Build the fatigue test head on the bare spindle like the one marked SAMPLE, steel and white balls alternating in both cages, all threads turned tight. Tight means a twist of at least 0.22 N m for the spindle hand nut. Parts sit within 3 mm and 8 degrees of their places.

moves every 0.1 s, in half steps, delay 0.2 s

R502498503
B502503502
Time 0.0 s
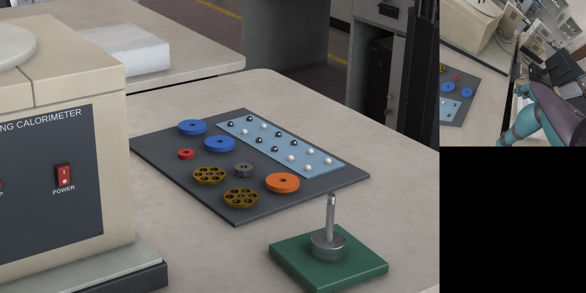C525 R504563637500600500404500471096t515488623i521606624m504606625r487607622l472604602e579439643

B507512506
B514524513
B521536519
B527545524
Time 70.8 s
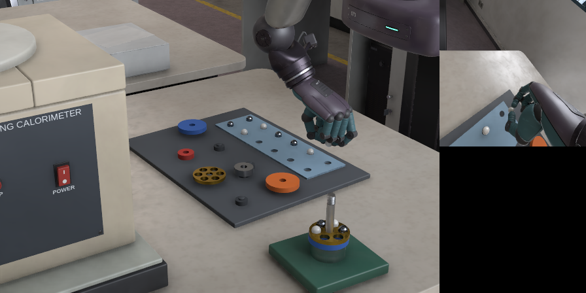C525 R554641551500600500586500449003t518534606i519558608m506545562r490542556l478542551e563509543

R492430390500476500500
R492446378500476500500
R492460371500476500500
R491472370500476500500
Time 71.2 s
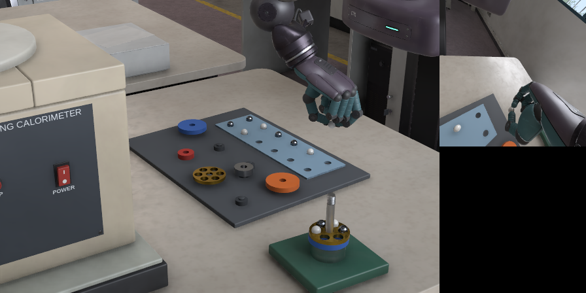C525 R553627535500600500592500461003t518534606i519558608m506545562r490542556l478542551e574502544

R491482367500474500500
R491488367500474500500
R490490365498474501500
R490492365498476501500
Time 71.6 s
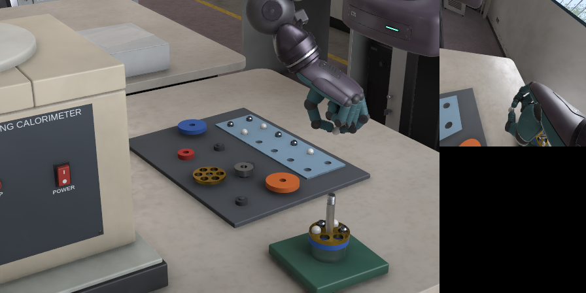C525 R551623513500600501597500474003t518534606i519558608m506545562r490542556l478542551e577507539

R490492365498476501500
R491494367498476501500
R490500368498476501500
R490510368497476499500
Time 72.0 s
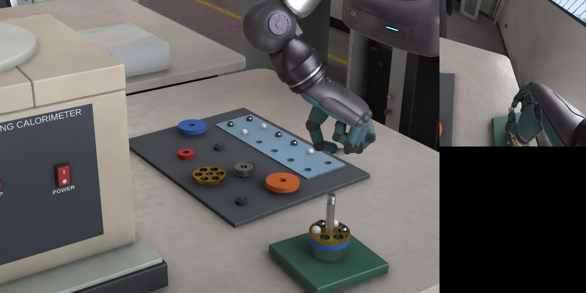C525 R549622490500600501599500489003t518534606i519558608m506545562r490542556l478542551e575518532

R489534392497480499500
R493564435
R495578474
R496576498
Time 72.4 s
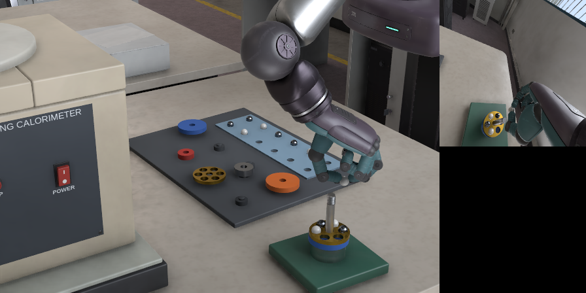C525 R548626469500600501600500502003t518534606i519558608m506545562r490542556l478542551e569537527

R498554504
R498530504
hold
R499502503500500500500
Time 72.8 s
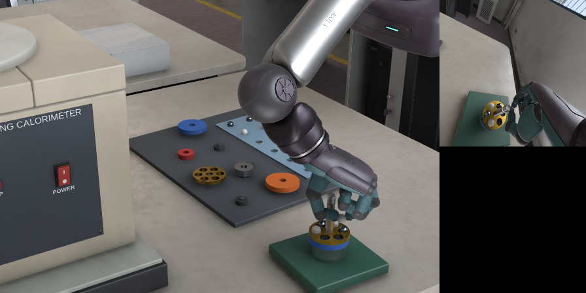C525 R547637468500600500600500503003t518534606i519558608m506545562r490542556l478542551e567545526

hold
hold
hold
hold
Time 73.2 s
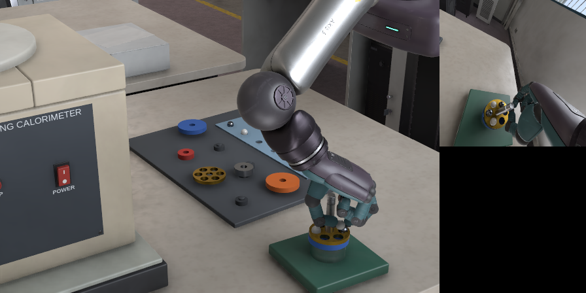C525 R547638468500600500600500503003t518534606i519558608m506545562r490542556l478542551e567546526

hold
R502498503
hold
R502496503
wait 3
R501508504
R499516506
R499522506
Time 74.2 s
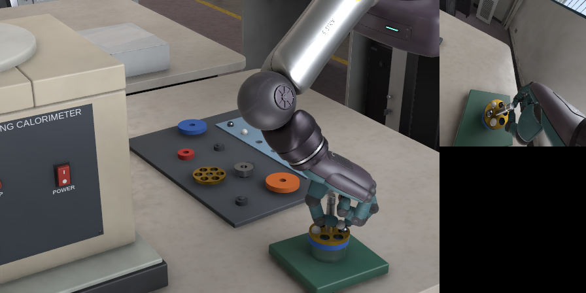C525 R547637468500600500600500503003t518534606i519558608m506545562r490542556l478542551e567546526

R499520506
R501514504
R501508504t501504498i501495497r500501500
R501504502t500501499i500498499
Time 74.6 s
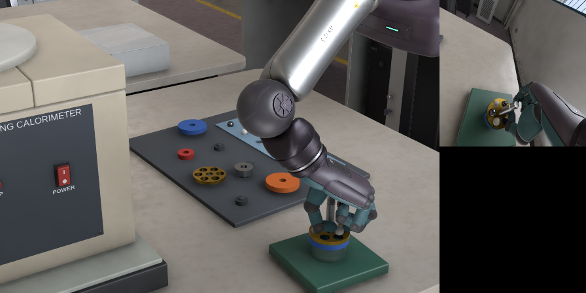C525 R547641469500600500600500503003t518534606i519558608m506545562r490542556l478542551e567548526

R501502502t500499500i500501500r500499500
Rt500496500i500503500r500499500
R501500504i500504500
Rt500498500i499504500m500499504r500499502l500499501
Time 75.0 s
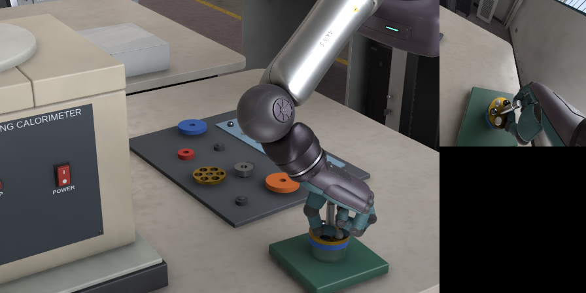C525 R547642469500600500600500503003t518533606i519558608m506545562r490542556l478542551e566549525

Rm500499506r500499506l501498505
R501498502t500501500r500499505l500498504
Rm500500506l501498504
Rm500500506r500500502l500499504
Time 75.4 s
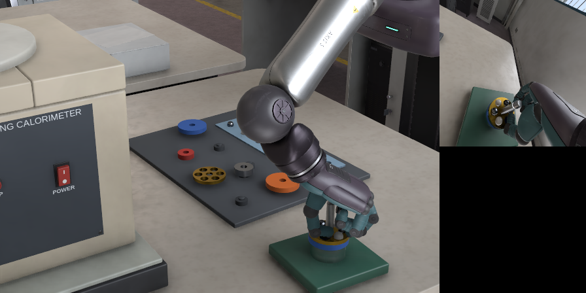C525 R547642469500600500600500503008t518530606i518562608m506544567r490541560l478540554e566549525

R501484502t500499500i500502500r500500502l501499504
R501456502r500500502l500500503
R503422501m500500501r500500502
R504394502r500500502
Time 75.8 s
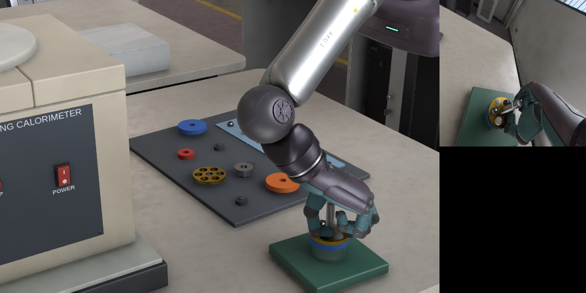C525 R547640469500600500600500503009t518530606i518564608m506544573r490540563l479539559e567548526

R502396525500504500500r500500502
R501418567500510500500
R497452608500514500500
R494480633500518500500
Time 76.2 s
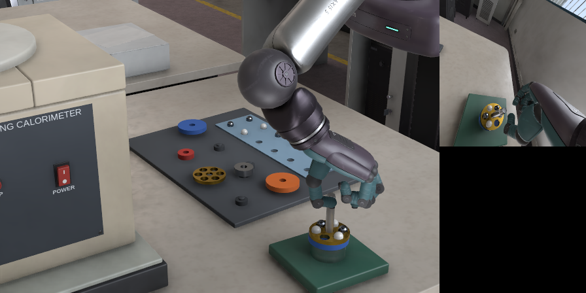C525 R547625472500600500600500501009t518530606i518564608m506544574r490540565l478539559e570533527

R492496641500518500500
R492504641502518499500
R492504641502518499500
R492504641502518499500
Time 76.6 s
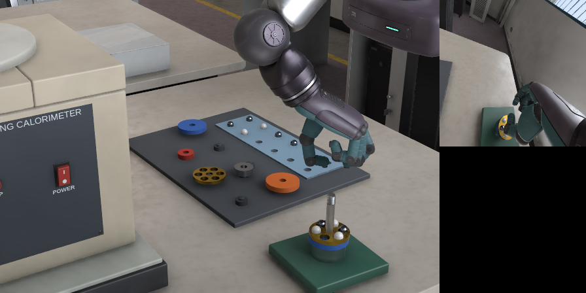C525 R546622491500600499600500492009t518530606i518564608m506544574r490540566l478539559e574517533

R491504642500518500500
R491506642501518502500
R492506641501520502500
R492508641502520499500
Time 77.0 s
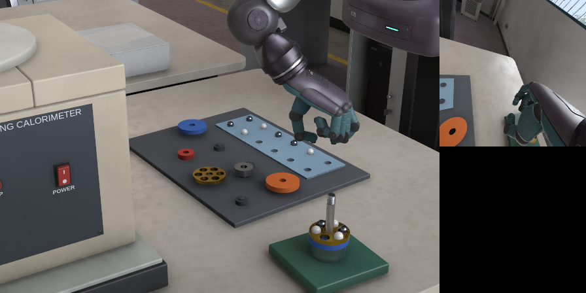C525 R544623514500600499598500481009t518530606i518564608m506544574r490540566l478539559e573508539

R492512641502518499500
R492516641502518499500
R493524639500518500500
R492530637500518500500
